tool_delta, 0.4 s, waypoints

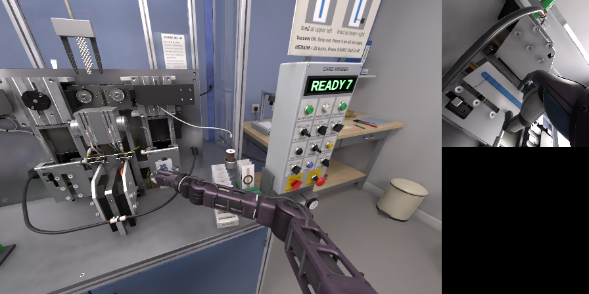R -217 341 506, -34 -5 94, -94 1 -34, 32, tips 13 9 93, 13 69 93, 5 38 53, -9 35 47, -18 35 43. Base. Head -20 26. Camera 496, 0 44 90, 100 0 0

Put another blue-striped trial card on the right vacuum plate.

R512501534500500500484t500505499i500496499m500500500r501499501l500500500 B500500500
